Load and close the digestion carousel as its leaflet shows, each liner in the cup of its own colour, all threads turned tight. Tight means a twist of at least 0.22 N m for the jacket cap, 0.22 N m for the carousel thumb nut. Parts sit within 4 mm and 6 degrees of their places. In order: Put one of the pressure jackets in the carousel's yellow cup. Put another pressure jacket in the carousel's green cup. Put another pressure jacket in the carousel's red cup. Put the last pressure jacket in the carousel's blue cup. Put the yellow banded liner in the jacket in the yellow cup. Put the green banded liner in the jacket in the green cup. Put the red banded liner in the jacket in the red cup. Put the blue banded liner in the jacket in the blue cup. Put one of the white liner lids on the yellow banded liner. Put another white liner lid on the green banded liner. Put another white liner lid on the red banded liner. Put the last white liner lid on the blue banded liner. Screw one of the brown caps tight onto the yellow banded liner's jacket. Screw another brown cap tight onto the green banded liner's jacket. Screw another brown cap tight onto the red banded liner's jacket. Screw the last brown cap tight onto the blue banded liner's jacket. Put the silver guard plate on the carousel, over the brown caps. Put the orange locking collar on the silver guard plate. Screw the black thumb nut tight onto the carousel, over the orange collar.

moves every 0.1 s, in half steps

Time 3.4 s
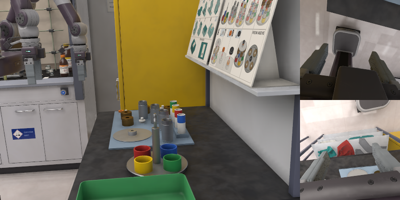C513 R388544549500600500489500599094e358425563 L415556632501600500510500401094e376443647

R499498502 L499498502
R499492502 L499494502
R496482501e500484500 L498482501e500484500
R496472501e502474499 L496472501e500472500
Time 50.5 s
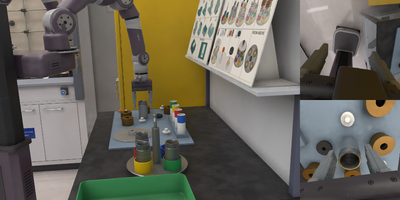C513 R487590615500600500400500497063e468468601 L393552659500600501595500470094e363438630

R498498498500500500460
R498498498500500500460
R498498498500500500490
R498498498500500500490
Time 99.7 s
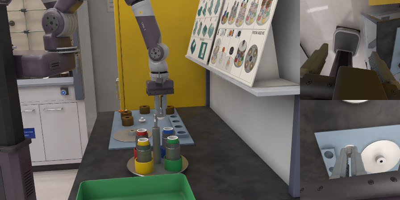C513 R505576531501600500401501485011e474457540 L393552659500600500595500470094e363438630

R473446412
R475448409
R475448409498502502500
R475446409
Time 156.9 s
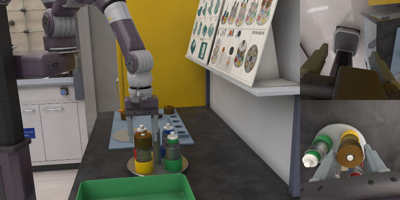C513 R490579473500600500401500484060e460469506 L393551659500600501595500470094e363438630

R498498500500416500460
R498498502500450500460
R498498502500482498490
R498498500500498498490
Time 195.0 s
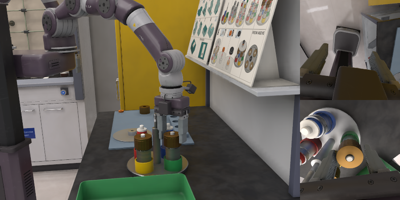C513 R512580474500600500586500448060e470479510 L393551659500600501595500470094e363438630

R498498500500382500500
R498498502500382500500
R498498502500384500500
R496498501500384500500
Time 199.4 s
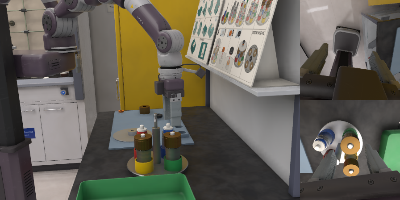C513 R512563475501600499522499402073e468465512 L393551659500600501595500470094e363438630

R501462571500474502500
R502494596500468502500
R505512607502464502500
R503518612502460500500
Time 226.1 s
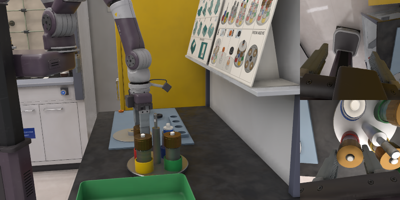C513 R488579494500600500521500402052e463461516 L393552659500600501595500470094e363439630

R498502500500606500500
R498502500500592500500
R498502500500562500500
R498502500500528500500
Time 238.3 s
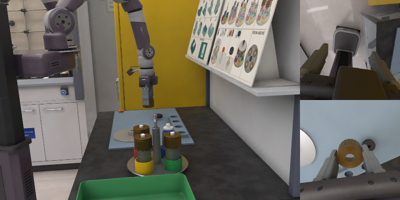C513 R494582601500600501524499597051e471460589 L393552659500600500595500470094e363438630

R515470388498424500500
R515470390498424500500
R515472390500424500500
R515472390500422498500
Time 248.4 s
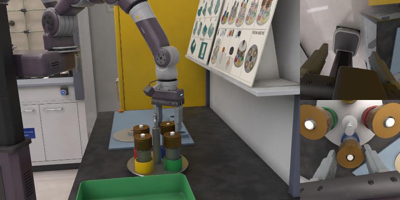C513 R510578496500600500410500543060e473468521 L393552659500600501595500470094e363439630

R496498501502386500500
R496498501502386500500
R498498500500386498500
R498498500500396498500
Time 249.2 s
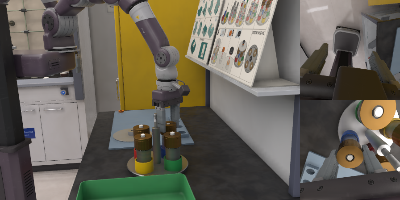C513 R510578496500600500427500432052e473468521 L393552659500600501595500470094e363439630

R498498500500504500490
R498498500500528498490
R498500500500560498500
R498500500500588500500
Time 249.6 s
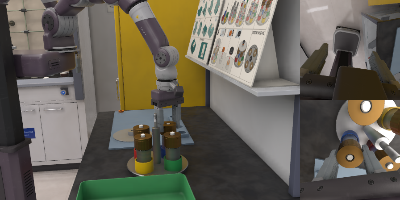C513 R510578496500600500413500450052e472468521 L393552659500600501595500470094e363439630

R498502500500606500500
R498502500500612500500
R498502500500614500500
R498502500500616500500
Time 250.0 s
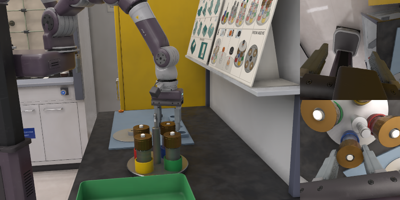C513 R510579496500600500408500540052e473468520 L393552659500600501595500470094e363439630

R498502500500614500500
R498502500500614500500
R498502500500616500500
R498502500500616500500
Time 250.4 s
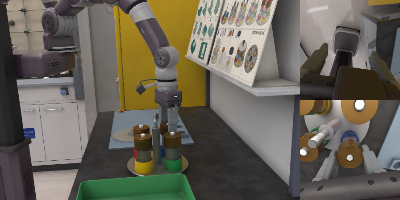C513 R510579496500600500460500592052e473468520 L393552659500600501595500470094e363439630

R498502500500614500500
R498502500500614500500
R498502500498614500500
R498502500498614500500
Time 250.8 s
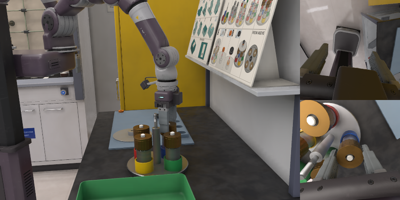C513 R510579496500600500554500584052e473468520 L393552659500600501595500470094e363439630

R498502498500614500500
R498502498500614500500
R498502498498616500500
R498502500498616500500
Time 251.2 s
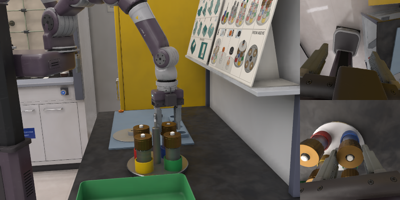C513 R510579496501600500599499514052e472468520 L393552659500600501595500470094e363439630

R498502500500614500500
R498502498500614502500
R498502498500614502500
R496502501500616500500
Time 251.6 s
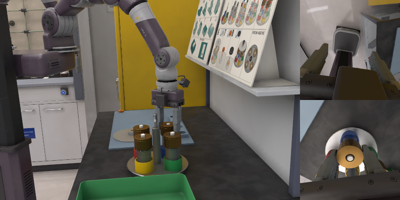C513 R510579496500600500575500434052e473469520 L393552659500600501595500470094e363439630

R496502501500616500500
R498502500500614500500
R498502500500614500500
R498502500500604500500
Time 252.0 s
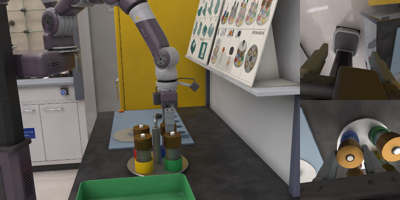C513 R510579496500600499499499400052e473469521 L393552659500600501595500470094e363439630

R498502500502586500500
R498502500502554500500
R498502500500522500500
hold
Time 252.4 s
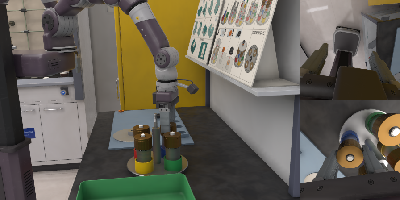C513 R510579496500600499466499406052e473469521 L393552659500600501595500470094e363439630

hold
R498498500500500500500
hold
hold
hold
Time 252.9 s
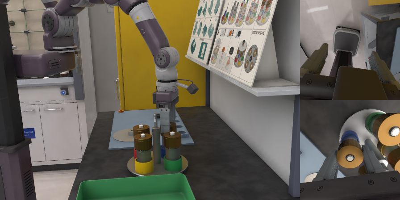C513 R510579496500600499466499406052e473469521 L393551659500600501595500470094e363439630

R498498500500500500510
R498498500500500500508
hold
hold
hold
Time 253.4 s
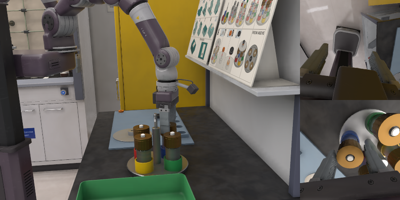C513 R510579496500600499466499406060e473469521 L393551659500600501595500470094e363439630

R498498500502478500500
R498498500502444500500
R498498500500416500500
R498498500500398498500
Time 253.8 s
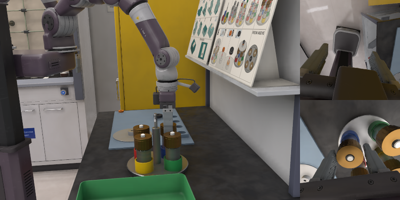C513 R510579496500600500502500400060e473469520 L393551659500600501595500470094e363439630

R498498500500388498500
R496498501500386500500
R496498501500384500500
R498498500502384500500
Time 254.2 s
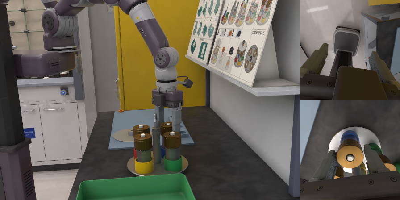C513 R510579496501600499577499436060e472468521 L393552659500600501595500470094e363439630

R498498500502386500500
R498498500500386500500
R498498498500384500500
R498498500500386500500
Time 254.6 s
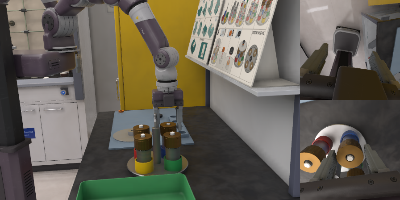C513 R510579496500600500599500517060e472469520 L393552659500600501595500470094e363439630

R498498500500386500500
R498498500500384500500
R498498500500386500500
R498498500500386500500
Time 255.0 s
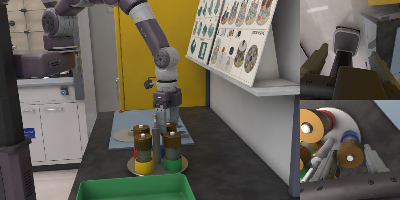C513 R510579496500600500551500586060e472469520 L393552659500600501595500470094e363439630

R498498500500386500500
R498498500500386500500
R498498500500386500500
R498498500500384500500
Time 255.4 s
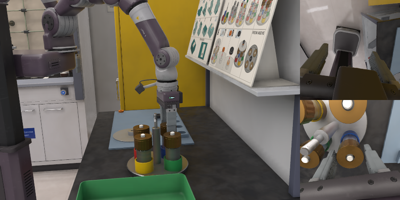C513 R510579496500600500468500595060e473469520 L393552659500600501595500470094e363439630

R498498500500384500500
R498498500500386500500
R498498500502386500500
R498498500502386498500
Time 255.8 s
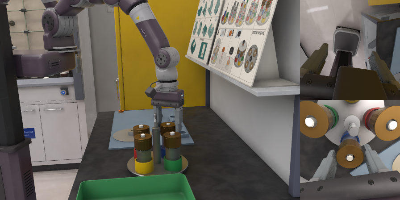C513 R510579496500600500407500537060e473469520 L393552659500600501595500470094e363439630

R498498498500386498500
R498496498500384500500
R498498500500394500500
R498498500500410498460
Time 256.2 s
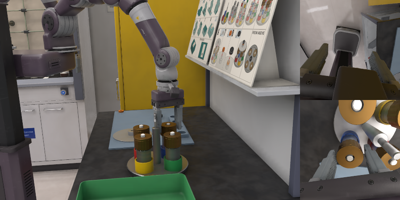C513 R510579496500600500411500455060e473469520 L393552659500600501595500470094e363439630

R498498500500438498460
R498498500500472500460
R496498501500494500490
R496498501500502500490
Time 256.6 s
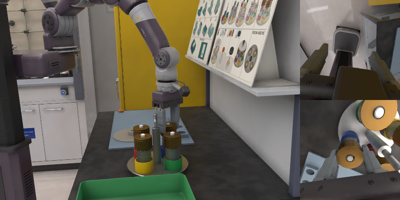C513 R510579496500600500427500432051e472469520 L393552659500600501595500470094e363439630

R498498500500522500490
R498500500500554500500
R498500500500584500500
R498502500500604500500
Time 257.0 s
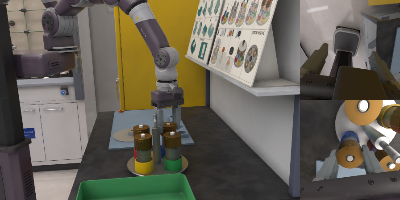C513 R510579496500600500407500463051e473469520 L393552659500600501595500470094e363439630

R498502500500612500500
R498502500500614500500
R498502500500614500500
R498502500500614500500
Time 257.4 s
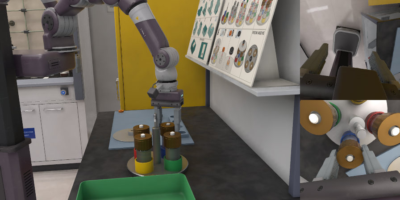C513 R510579496500600500411500546051e473469520 L393552659500600501595500470094e363439630

R498502500500614500500
R498502500500614500500
R500502500500614500500
R500502500500614500500
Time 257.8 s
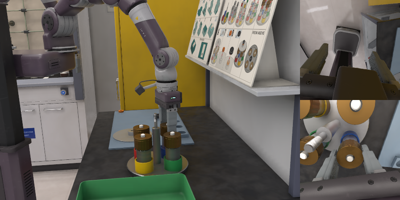C513 R510579496500600500477500597051e472469520 L393552659500600501595500470094e363439630

R500502500500614500500
R500502500500616500500
R500502500500614500500
R498502500500614500500
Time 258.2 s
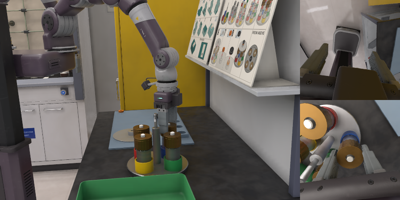C513 R510580496500600500559500581051e473469520 L393552659500600501595500470094e363439630

R498502500500614500500
R498502498500616500500
R498502498500614500500
R498502498500614500500
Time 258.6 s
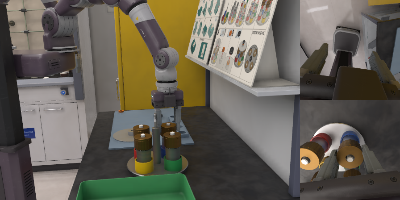C513 R510580496501600500598499518051e473469520 L393552659500600501595500470094e363439630

R498502498500614502500
R498502498500614502500
R498502500500616500500
R496502501500616500500
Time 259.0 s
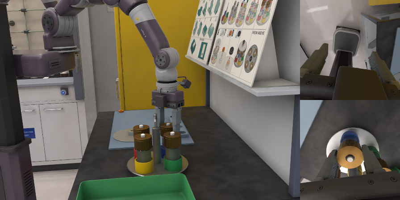C513 R510580496500600500570500429051e473469520 L393552659500600501595500470094e363439630

R496502501500614500500
R498502500500614500500
R498502500500606500500
R496502501500590500500
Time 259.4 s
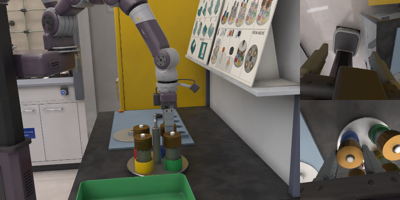C513 R510580496500600499494499400051e473469520 L393552659500600501595500470094e363439630

R496502501500560500500
R496502501500528500500
hold
hold
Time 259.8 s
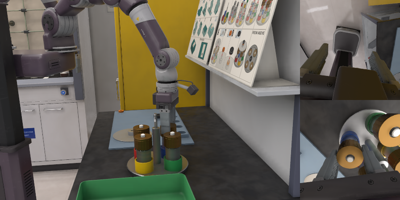C513 R510580496500600500466500406051e473469520 L393552659500600501595500470094e363439630

R498498500500500500500
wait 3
R498498500500500500510
R498498500500500500509
hold
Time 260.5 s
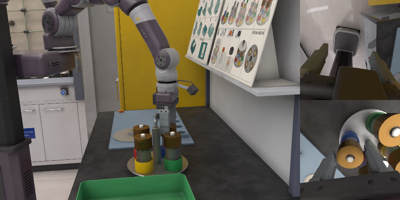C513 R510580496500600500466500406060e473469520 L393551659500600501595500470094e363438630

hold
R498498500500494500500
R498498500500468500500
R496498501502434500500
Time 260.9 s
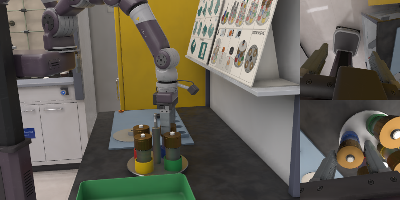C513 R510580496500600500475500403060e473469520 L393551659500600501595500470094e363439630

R496498501502408500500
R498498500500392500500
R498498500500384498500
R498498500502384498500
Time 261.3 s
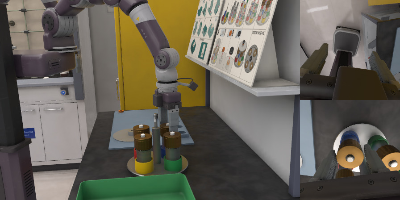C513 R510580496500600500550500414060e473469520 L393552659500600501595500470094e363439630

R498498500500384500500
R498498500500382500500
R498498500500382500500
R498498500500384500500
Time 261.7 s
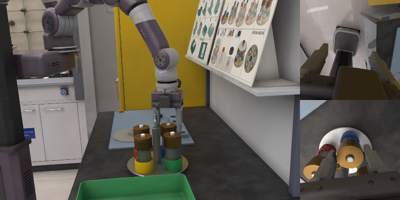C513 R510580496500600500599500484060e473469520 L393552659500600501595500470094e363439630

R498498500500384500500
R498498500500384500500
R498498500500384500500
R498498500500384500500
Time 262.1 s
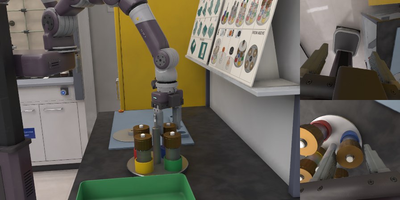C513 R510580496501600500575500566060e473469520 L393552659500600501595500470094e363439630

R498498500500396500500
R498498500500414500460
R498498500500448500460
R498498500500482500460
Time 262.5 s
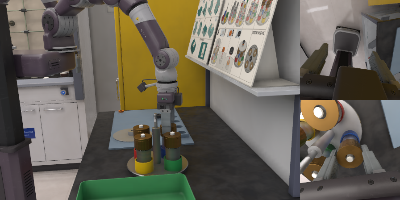C513 R510580496501600500522500597051e473469520 L393552659500600501595500470094e363439630

R496498501500498500490
R496498501500504500490
R496498501500532502490
R496500501500566502500
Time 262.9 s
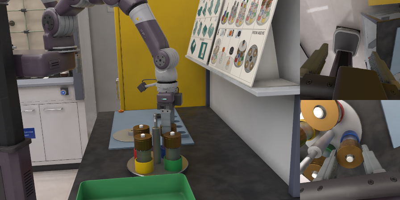C513 R510580496500600500531500595051e473469520 L393552659500600501595500470094e363439630

R498500500500592500500
R498502500500608500500
R498502500500616502500
R498502500500618500500
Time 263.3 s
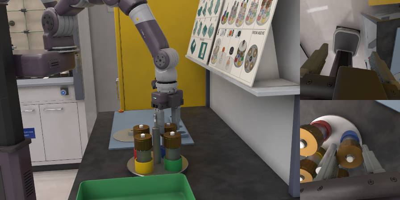C513 R510580496500600500589500547051e473470520 L393552659500600501595500470094e363439630

R498502500500618500500
R498502500500616500500
R498502500500604500500
R498502500500590500500
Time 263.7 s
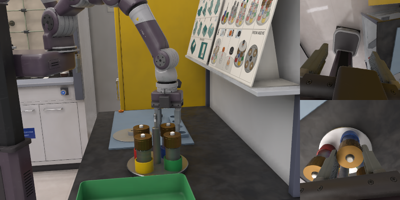C513 R510580496500600500594499465051e473470520 L393552659500600501595500470094e363439630

R495500505498574498500
R494500511493562497500
R493500516491556494500
R492502518492556493500
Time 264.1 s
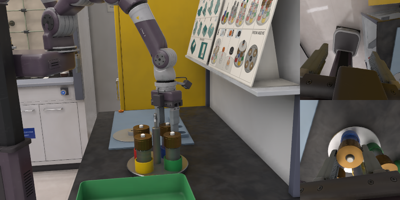C513 R509580497502600493565493424051e473467523 L393551659500600501595500470094e363439630

R493504514499554496500
R494504511503550497500
R494504511503532497500
hold
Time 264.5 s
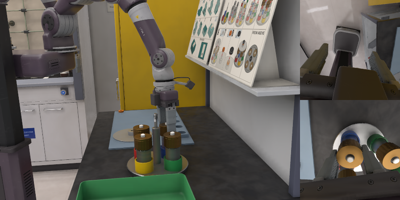C513 R509580497504600492538492408051e472466524 L393551659500600501595500470094e363439630

hold
R494504511500506502500
hold
hold
R497504505505504503500
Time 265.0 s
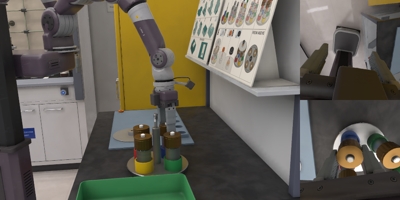C513 R509580497504600492537492407051e472467523 L393551659500600501595500470094e363439630

R500502500509504504500
R501500496511502506500
R501500496511500502511
R500498498
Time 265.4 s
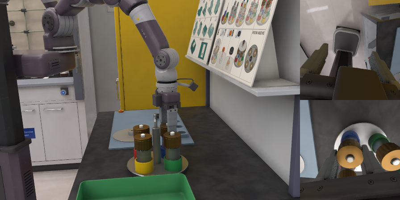C513 R510580496500600499535499406057e473469521 L393551659500600501595500470094e363439630

hold
hold
R500494500
R500472498500500502500
